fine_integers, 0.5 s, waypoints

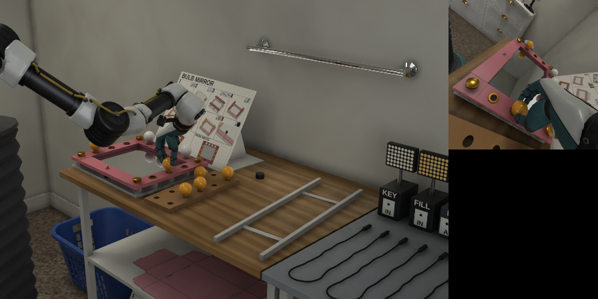R 447 -455 83, 0 0 -100, 50 87 0, 27, tips 15 25 124, 23 66 125, 4 68 126, -10 43 56, -22 42 51. Base. Camera -1273 -1165 779, 90 27 -34, 29 -96 -1
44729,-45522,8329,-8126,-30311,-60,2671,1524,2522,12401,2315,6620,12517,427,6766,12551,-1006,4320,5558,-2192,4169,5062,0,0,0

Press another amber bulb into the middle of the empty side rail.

44564,-45475,6895,-8126,-30337,-31,1177,1982,6297,10705,2064,4574,11795,520,4823,11636,-1018,4347,5542,-2151,4169,5058,-1,-3,-1
